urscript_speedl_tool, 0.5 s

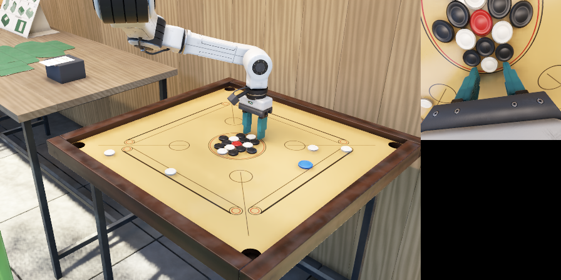R 139 608 1236, 0 100 0, -71 0 70, 46. Base. Camera 626, 0 46 89, 100 0 0

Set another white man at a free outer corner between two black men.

speedl(in_tool([-0.048, -0.111, -0.045, 0.00, 0.00, 0.33]), a=5)
rq_move(129)
set_base([0.000, 0.000, 0.000])
